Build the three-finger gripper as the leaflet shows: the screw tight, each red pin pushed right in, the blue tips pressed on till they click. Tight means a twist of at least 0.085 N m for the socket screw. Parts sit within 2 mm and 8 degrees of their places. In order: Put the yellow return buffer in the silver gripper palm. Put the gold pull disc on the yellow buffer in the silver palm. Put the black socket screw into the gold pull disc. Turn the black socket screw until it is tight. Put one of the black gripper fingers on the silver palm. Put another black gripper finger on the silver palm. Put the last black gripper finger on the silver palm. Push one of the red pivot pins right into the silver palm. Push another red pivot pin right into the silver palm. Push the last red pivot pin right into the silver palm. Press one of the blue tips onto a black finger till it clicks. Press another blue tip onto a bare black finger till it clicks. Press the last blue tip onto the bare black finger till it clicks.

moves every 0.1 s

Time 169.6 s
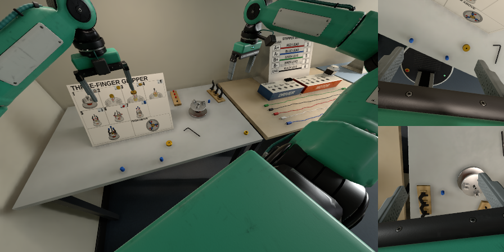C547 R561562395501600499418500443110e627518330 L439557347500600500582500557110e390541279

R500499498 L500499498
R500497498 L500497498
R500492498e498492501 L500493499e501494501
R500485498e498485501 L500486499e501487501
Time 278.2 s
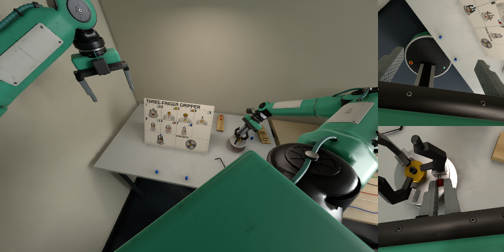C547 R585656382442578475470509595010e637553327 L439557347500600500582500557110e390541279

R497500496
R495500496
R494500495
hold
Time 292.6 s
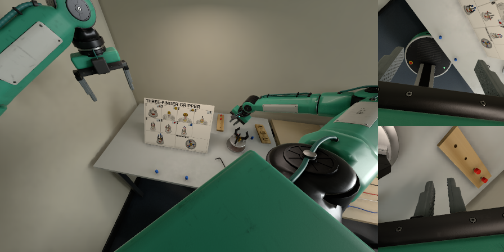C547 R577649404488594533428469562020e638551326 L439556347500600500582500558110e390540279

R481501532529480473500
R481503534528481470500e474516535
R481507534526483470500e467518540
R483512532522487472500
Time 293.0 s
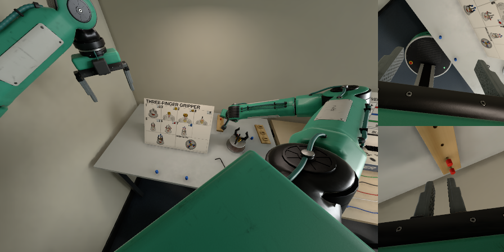C547 R569652419509575566405486528020e628558339 L439557347500600500582500557110e390541279

R488515525516491479500
R495516515508496489500
R500511506503499496500
R501506501
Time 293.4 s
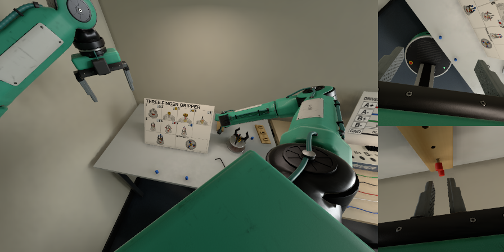C547 R566657426515562577402501519020e619564347 L439557347500600500582500558110e390541278

hold
hold
R500499499
hold
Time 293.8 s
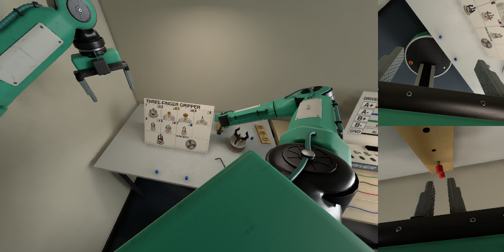C547 R566658427516562577402501519020e618564347 L439557347500600500582500557110e390541279

hold
R501503501500500500505
R501508504
R501511505
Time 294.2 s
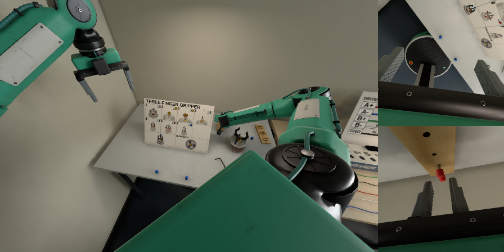C547 R566660428516562577402501519025e617565348 L439557347500600500582500557110e390541279

R501511504
R500508502
R500504500
hold
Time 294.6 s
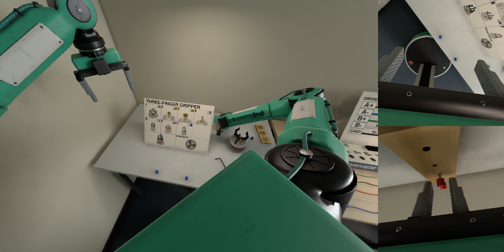C547 R566664429516562577402501519025e615567349 L439557347500600500582500557110e390541279

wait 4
R500498498
hold
hold
hold
R499498499500500500475
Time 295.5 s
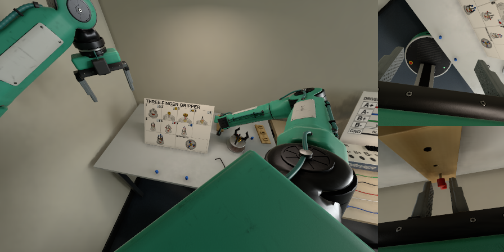C547 R567664429516562577402501519025e615567349 L439557347500600500582500557110e390541279

hold
hold
hold
R500495499
R500487499
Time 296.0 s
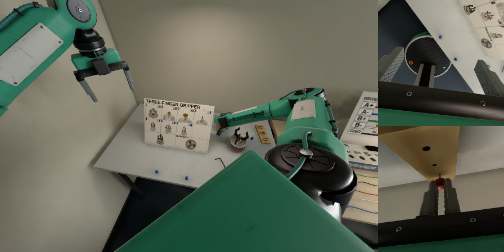C547 R566664429516562577402501519010e615567349 L439557347500600500582500557110e390541279

R500475498500499498500
R500462498499497496500
R501451498497491490500
R502443498494484481500
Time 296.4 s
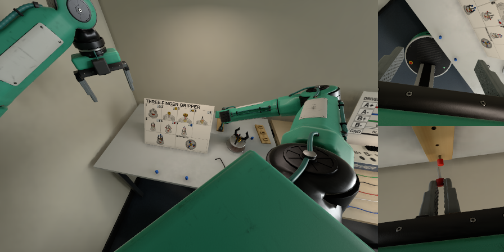C547 R567650429516563576401508513010e621561345 L439557347500600500582500557110e390541278

R505440493493479475500
R510442487492476472500
R518450479491474470500
R526460471491472470500
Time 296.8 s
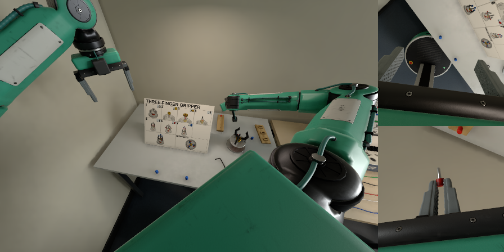C547 R569629426515565574410540483010e632554333 L439557347500600500582500558110e390541279

R531473464491471470500e530491456
R534485460491471469500e528492454
R533494456491470469500e524491452
R531497454491469470500e520487452
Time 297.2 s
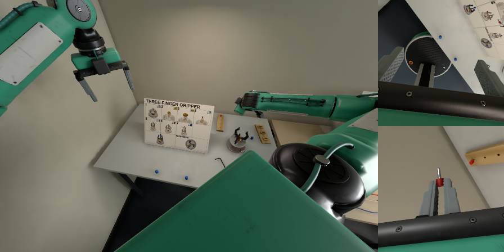C547 R584619409513569571456568442010e644550314 L439557347500600500582500557110e390541279

R526499452492469470500
R520498450492469470500
R514499447492468470500
R508499445491468471500e504468465
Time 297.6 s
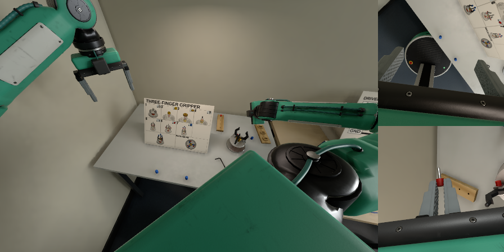C547 R592619391512572568508568427010e650540295 L439557347500600500582500557110e390541279

R502501444492468472500e500468471
R498504444492468473500e497467478
R495514448492468474500e495473491
R492528455493469475500
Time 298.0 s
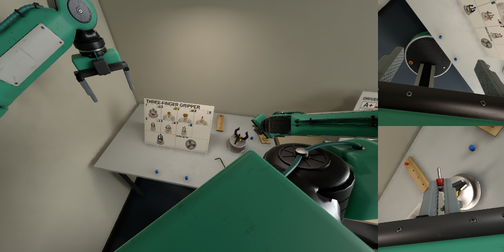C547 R593621369510575565564545438010e649527285 L439557348500600500582500558110e390541279

R491542469493470476500
R491552486494471478500
R492556498495477482500e492530557
R493553505497485489500
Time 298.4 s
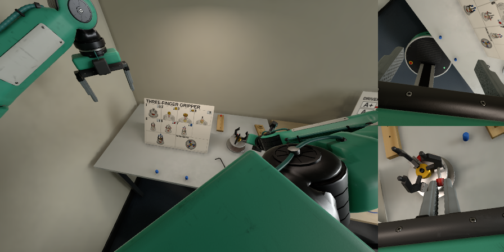C547 R590642358508578561596511474010e646532303 L439557348500600500582500558110e390541279

R494541506498492494500
R497526504
R498513501
R499505500
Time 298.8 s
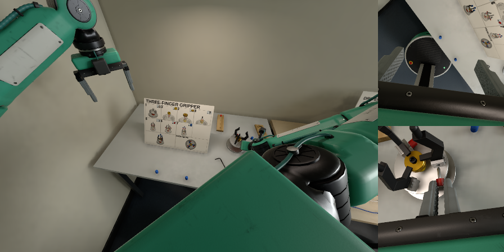C547 R588655361508579561598505481010e643541314 L439557347500600500582500557110e390541279

hold
hold
hold
R501499500501500501500
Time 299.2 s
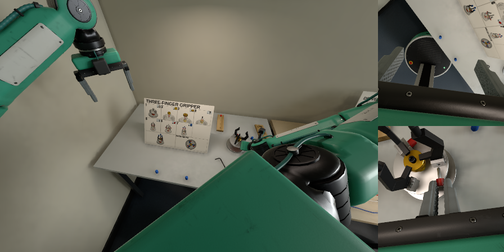C547 R588655361508579561598505480010e643541315 L439557347500600500582500557110e390541279

R501499501502500501500
R501499501
R500499501
R500499501
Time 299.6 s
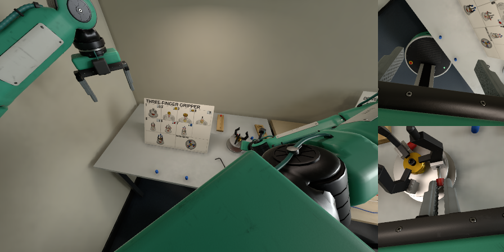C547 R589655362507578562598506480010e643541315 L439557347500600500582500557110e390541279

R500498502
R501498502
R501499502
hold
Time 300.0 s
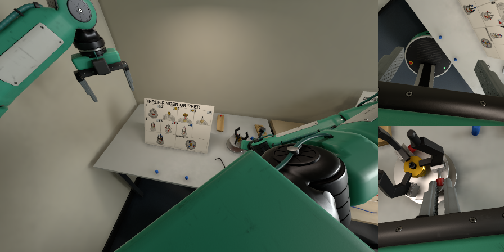C547 R589655363507578562598506481010e643541315 L439557347500600500582500557110e390541279

R500499500
hold
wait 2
R500498500
R500498501
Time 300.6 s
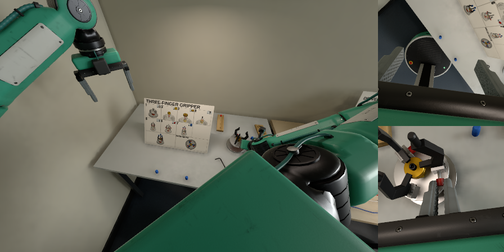C547 R589655364507578562598506480010e643541315 L439557347500600500582500557110e390541279

R500499503
R501499504
R501499504
hold
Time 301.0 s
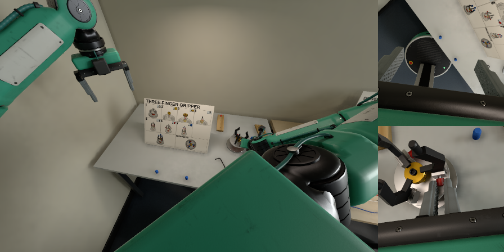C547 R589655365507578562598506480010e643541315 L439557347500600500582500557110e390541279

R500499502
R500499502
hold
R500499501
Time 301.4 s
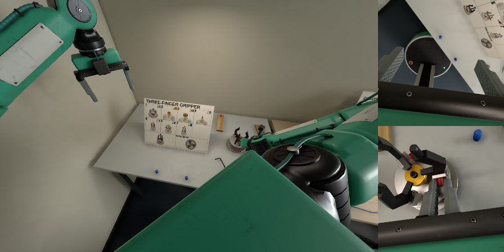C547 R589655366507578562598506481010e643542315 L439557347500600500582500557110e390541279

hold
hold
hold
R501499501501500500515
R501499501501500500507
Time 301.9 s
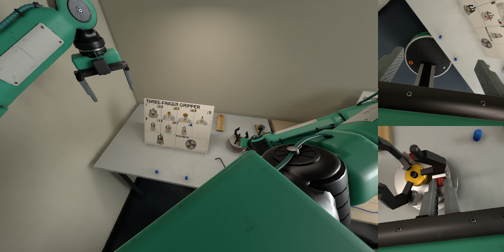C547 R589655367507578562598506481014e643541315 L439557348500600500582500558110e390541279

hold
R499499499
R500498498
R499494494
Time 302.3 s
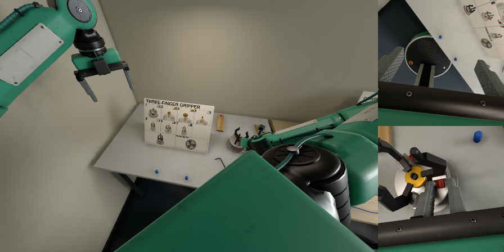C547 R590655367507578562598506481020e643541315 L439557347500600500582500557110e390541279

R499486490
R499473488500498501500
R499461489499495501500e509473465
R499449490499490502500e508460452
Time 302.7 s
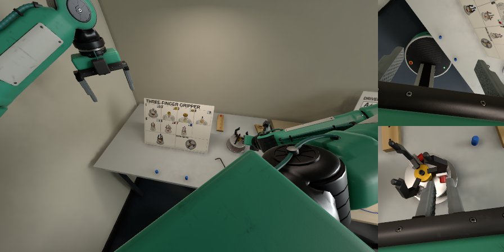C547 R589643363503579561599507485017e645534306 L439557347500600500582500558110e390541279

R497442493499484503500e501447449
R496442504499480504500e490440461
R493447518500478505500e482443481
R490461537501477505500e480459507
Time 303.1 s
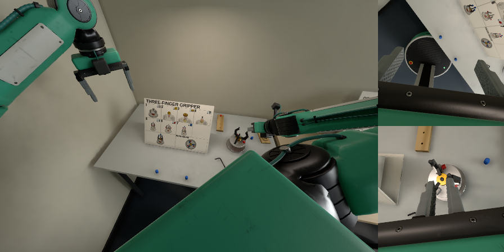C547 R587621368482579558598513513017e643511291 L439557348500600500582500558110e390541280

R489476550503476506500e483479527
R489490557505476507500
R491497558506477507500
R491500558508477508500
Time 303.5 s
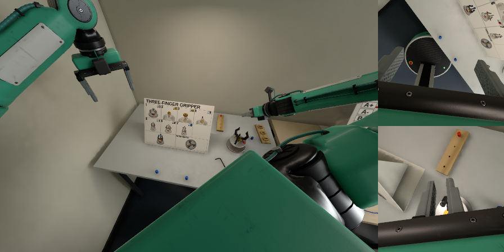C547 R582617391455573552587520546017e637508303 L439557348500600500582500557110e390541279

R491500557510478508500
R490501557512479508500e504551537
R490504558513480508500
R489510557514481509500
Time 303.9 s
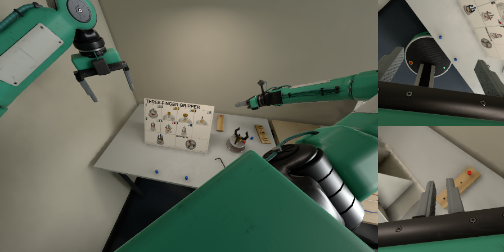C547 R578618415432558545565520573017e639527318 L439557347500600500582500558110e390541279

R489518555515483509500
R488529548516485509500
R488541539516486509500
R488551526516488509500
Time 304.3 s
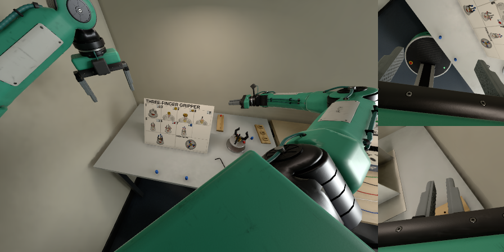C547 R573632434416538538544509589017e632556333 L439557347500600500582500557110e389541278

R489557516514490508500
R491555507510494505500
R492549502506497503500
R494535500
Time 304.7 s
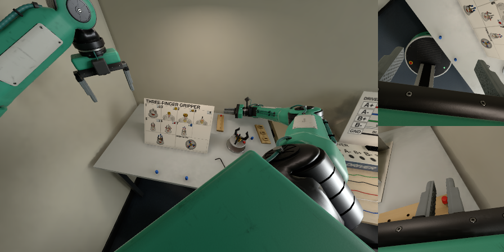C547 R570653437410527534536501593017e618582342 L439557347500600500582500557110e390541278

R496522499
R498509499
hold
hold
R500499499
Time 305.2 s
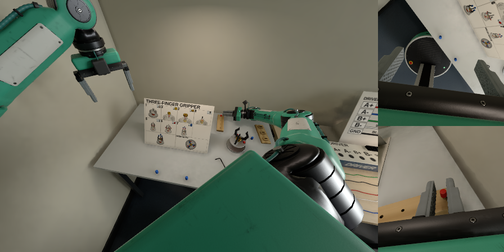C547 R569658438410527535536500593017e614587343 L439557347500600500582500557110e390541278

hold
hold
R497503499501501500508
R494507500
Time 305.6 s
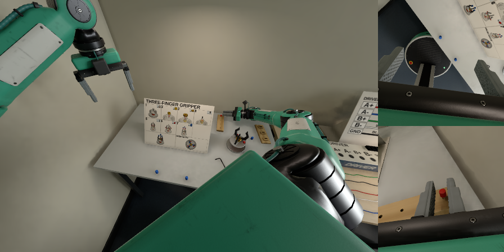C547 R569658438410527535536500593019e614588343 L439557347500600500582500557110e390541278

R493511500
R493510501
R495507500
R497503499
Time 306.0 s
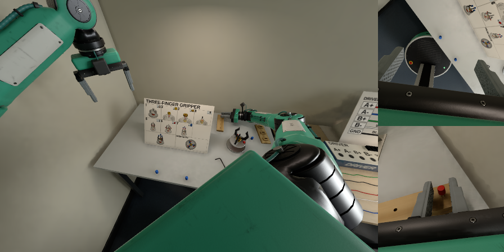C547 R567663439410527536537500593025e610592344 L439557347500600500582500557110e390541278

hold
hold
hold
R500498499500500500475
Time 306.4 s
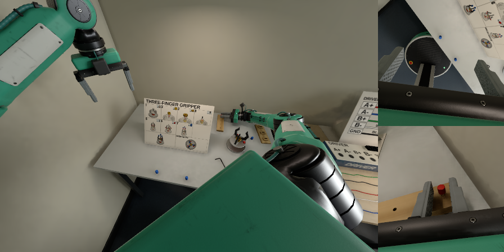C547 R567663439410527536537500593025e609593344 L439557347500600500582500557110e390541279

hold
R499498498
hold
R500494498
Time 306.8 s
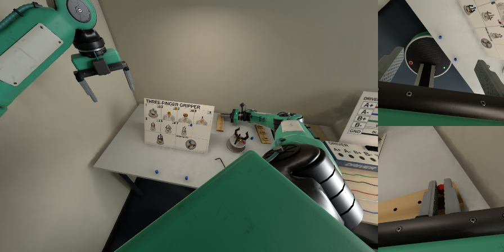C547 R566663439410527536537500593010e609593344 L439557347500600500582500557110e390541278

R500487498
R500476496499500498500
R499467493496500493500
R500463484492501486500
